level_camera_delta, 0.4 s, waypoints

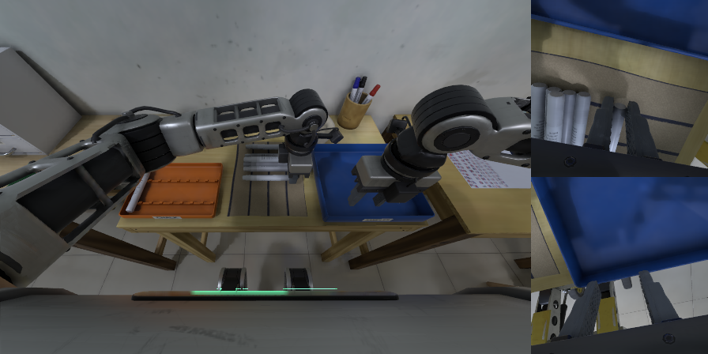R 217 346 172, 0 100 0, 100 0 -1, 45. L 76 410 278, 0 100 0, 0 0 -100, 16. Base. Head 0 56. Camera 441, 0 83 56, 100 0 0

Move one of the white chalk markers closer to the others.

R500500500500500500500 L509479518500500500494 E499499
